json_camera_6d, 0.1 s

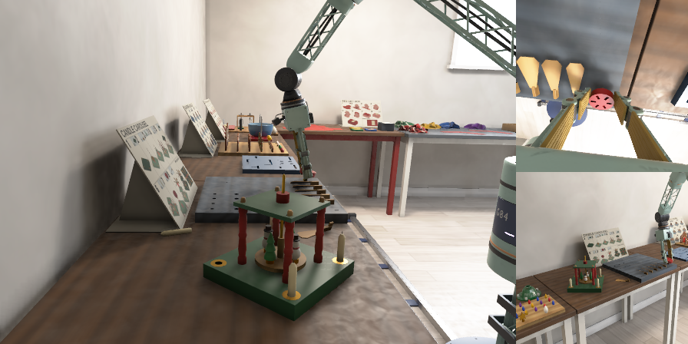R 178 -8 1429, 21 95 23, -5 -23 97, 59. Camera 381, 3 -97 -22
{"arm": {"position": [0.178, -0.008, 1.429], "rotation": [-0.977, 0.213, 0.003, -0.046, -0.225, 0.973], "gripper": 0.059}}

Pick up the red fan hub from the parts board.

{"arm": {"position": [0.174, -0.007, 1.429], "rotation": [-0.955, 0.296, 0.025, -0.046, -0.230, 0.972], "gripper": 0.057}}
